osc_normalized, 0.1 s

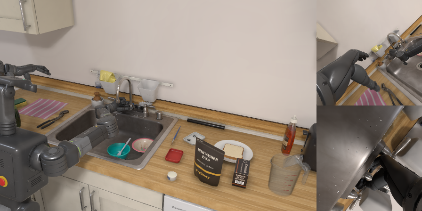R 807 -175 45, 59 -80 -9, 81 59 0, 29, tips 15 21 125, 24 65 126, 6 66 125, -10 40 66, -21 39 59. L 441 175 291, 50 -23 -84, -76 35 -55, 96, tips 15 12 123, 21 -106 124, 4 -106 125, -13 -107 122, -28 -104 102. Base. Camera -639 -949 865, 83 33 -45, 38 -92 2

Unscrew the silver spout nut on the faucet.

[0.000, 0.000, 0.000, 0.000, 0.000, 0.000, 0.45, 0.000, 0.000, 0.000, 0.001, 0.024, 0.001, 0.000, -0.010, 0.000, 0.000, 0.000, 0.000, 0.000, 0.000, 0.000, 0.000, 0.002, 0.000, 0.000, 0.000, 0.000, -1.00, 0.000, 0.000, 0.000, 0.000, 0.000, 0.000, 0.000, 0.000, 0.000, 0.000, 0.000, 0.000, 0.000, 0.000, 0.000, 0.000, 0.000, 0.000]
